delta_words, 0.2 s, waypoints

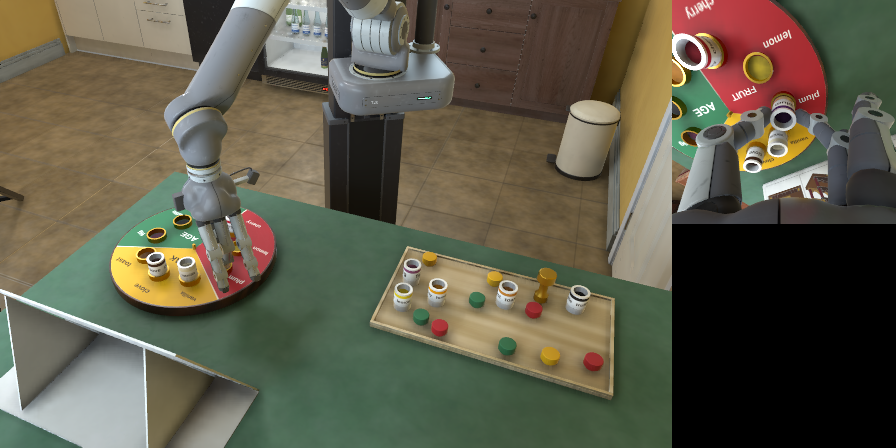R -236 690 827, 0 100 0, 53 0 -85, 27, tips 0 -27 176, 30 103 174, 0 23 178, -30 95 176. Base. Camera 769, 0 60 80, 100 1 0

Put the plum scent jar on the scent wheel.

R down 9 away 1 tipaway 0 close 14t500516494i500506496m500477490r500500500 B500500500
